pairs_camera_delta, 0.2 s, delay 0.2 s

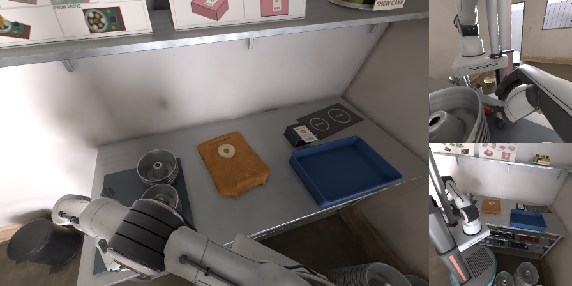R -210 364 623, 64 37 67, 41 57 -71, 28, tips 21 42 176, 33 91 178, 9 91 178, -14 57 94, -30 56 84. Base. Head 26 50. Camera 1645, 0 -64 -77

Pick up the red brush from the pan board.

position x=+14 y=+0 z=+32 rotation rx=+0.0 ry=-3.1 rz=-3.3 grip=+1 thumb thumb_x=+0 thumb_y=-1 thumb_z=+0 middle middle_x=+0 middle_y=+0 middle_z=+0 ring ring_x=+0 ring_y=+0 ring_z=+0 little little_x=+0 little_y=+0 little_z=+0 | base forward=+0 left=+0 turn_left=+0.0
